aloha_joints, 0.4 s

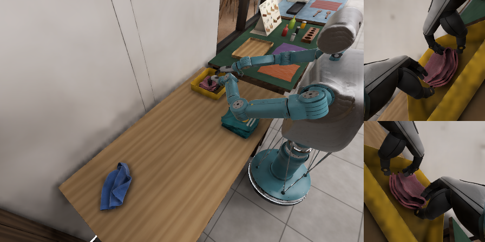R joints 64 25 -64 80 23 -48 41, 671 -99 852, 30 6 -95, 90 31 30, 37, tips 15 21 125, 21 73 125, 4 73 125. L joints 69 13 -73 73 17 -51 53, 669 13 851, 30 -5 -95, -91 30 -30, 37, tips 15 -21 124, 21 -73 125, 4 -73 125. Torso joints 267. Base. Camera 126 972 1719, 45 -49 -75, -78 -62 -7
[1.208, 0.229, -1.281, 1.270, 0.293, -0.890, 0.923, 0.39, 0.015, -0.021, 0.124, 0.021, -0.073, 0.125, 0.004, -0.073, 0.125, 1.109, 0.435, -1.117, 1.400, 0.396, -0.830, 0.713, 0.38, 0.015, 0.021, 0.125, 0.021, 0.073, 0.125, 0.004, 0.073, 0.125, 0.267, 0.000, 0.000, 0.000]

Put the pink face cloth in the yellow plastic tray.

[1.283, 0.249, -1.284, 1.282, 0.467, -0.941, 0.846, 0.39, 0.015, -0.020, 0.125, 0.021, -0.074, 0.125, 0.004, -0.073, 0.125, 1.180, 0.444, -1.113, 1.402, 0.549, -0.913, 0.638, 0.38, 0.015, 0.021, 0.124, 0.021, 0.073, 0.125, 0.004, 0.073, 0.125, 0.267, 0.000, 0.000, 0.000]
